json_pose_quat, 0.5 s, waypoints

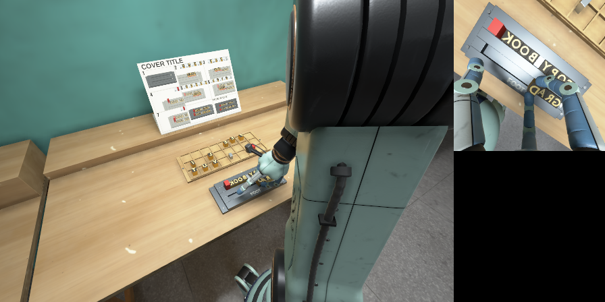R 190 -236 52, 31 7 -95, -26 -95 -15, 68, tips 0 -87 145, 19 10 147, -15 8 146. Base. Camera 28 145 577, 45 -57 -69, -78 -62 0
{"arm": {"position": [0.190, -0.236, 0.052], "rotation": [0.055, -0.977, 0.140, -0.148], "gripper": 0.068, "thumb": [0.000, -0.087, 0.145], "index": [0.019, 0.010, 0.147], "middle": [-0.015, 0.008, 0.146]}, "base": [0.000, 0.000, 0.000]}

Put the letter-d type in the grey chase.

{"arm": {"position": [0.188, -0.235, 0.048], "rotation": [0.055, -0.978, 0.140, -0.147], "gripper": 0.052, "thumb": [0.000, -0.088, 0.145], "index": [0.016, 0.009, 0.146], "middle": [-0.011, 0.007, 0.145]}}
